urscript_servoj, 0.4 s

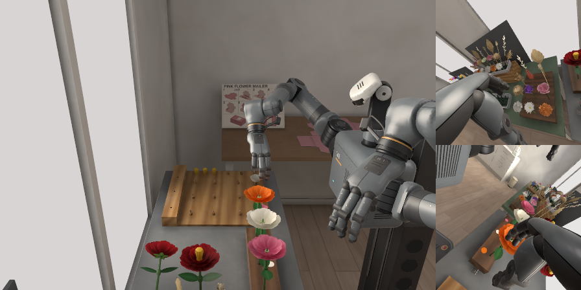R joints 100 88 -70 133 136 -59 -29, 400 -71 276, 1 1 -100, -4 100 1, 69, tips 17 4 124, 27 89 125, 6 89 125, -13 40 67. L joints 106 136 -58 103 -84 107 -155, 299 478 472, 1 0 -100, -82 -58 -1, 96, tips 17 13 122, 29 -106 123, 6 -107 125, -18 -107 121. Torso joints 584. Base. Camera 594 1067 910, -3 -91 -42, -100 4 -1
servoj([1.7378, 1.5277, -1.2251, 2.3139, 2.3686, -1.0238, -0.5027]) # right
rq_move(73) # right
set_thumb([0.017, 0.004, 0.124]) # right
set_index([0.027, 0.089, 0.125]) # right
set_middle([0.006, 0.089, 0.125]) # right
set_ring([-0.013, 0.040, 0.067]) # right
servoj([1.8563, 2.3679, -1.0095, 1.8059, -1.4719, 1.8626, -2.7017]) # left
rq_move(0) # left
set_thumb([0.017, 0.013, 0.122]) # left
set_index([0.029, -0.106, 0.123]) # left
set_middle([0.006, -0.107, 0.125]) # left
set_ring([-0.018, -0.107, 0.121]) # left
set_torso([0.584])
set_base([0.000, 0.000, 0.0000])

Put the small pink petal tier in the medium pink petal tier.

servoj([1.5700, 1.6581, -1.2794, 2.3615, 2.4152, -1.0628, -0.8903]) # right
rq_move(85) # right
set_thumb([0.017, 0.007, 0.124]) # right
set_index([0.027, 0.086, 0.125]) # right
set_middle([0.006, 0.084, 0.125]) # right
set_ring([-0.013, 0.040, 0.065]) # right
servoj([1.8552, 2.3642, -1.0063, 1.8025, -1.4737, 1.8652, -2.7021]) # left
set_torso([0.583])
set_base([0.000, 0.000, 0.0003])
